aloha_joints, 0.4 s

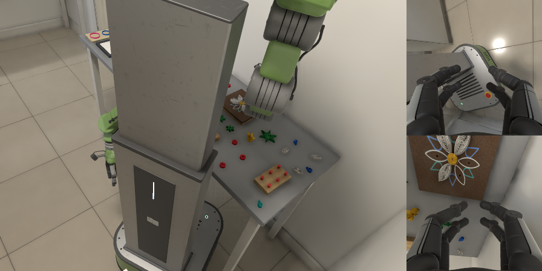R joints -6 -19 47 78 121 138 143, 431 -189 861, -3 -11 -99, 98 -21 0, 21, tips 18 -19 147, 18 18 146, -18 19 147, -18 -19 147. L joints 100 -9 0 47 135 62 -45, -29 273 523, -33 -26 -91, 54 74 -41, 50, tips 18 33 147, 18 -33 147, -18 -33 147, -18 33 147. Torso joints 765. Base. Camera -598 -244 1630, 66 20 -73, 42 -90 13
[1.752, -0.158, 0.004, 0.815, 2.363, 1.089, -0.788, 0.40, 0.018, 0.033, 0.147, 0.018, -0.033, 0.147, -0.018, -0.033, 0.147, -0.018, 0.033, 0.147, -0.103, -0.332, 0.820, 1.365, 2.104, 2.417, 2.503, 0.17, 0.018, -0.019, 0.147, 0.018, 0.018, 0.146, -0.018, 0.019, 0.147, -0.018, -0.019, 0.147, 0.765, 0.000, 0.000, 0.000]

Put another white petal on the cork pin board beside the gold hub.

[1.751, -0.158, 0.004, 0.815, 2.363, 1.089, -0.787, 0.40, 0.018, 0.033, 0.147, 0.018, -0.033, 0.147, -0.018, -0.033, 0.147, -0.018, 0.033, 0.147, 0.277, -0.445, 0.790, 1.464, 2.288, 2.267, 2.146, 0.17, 0.018, -0.019, 0.147, 0.018, 0.018, 0.146, -0.018, 0.019, 0.147, -0.018, -0.018, 0.147, 0.765, 0.000, 0.000, 0.000]
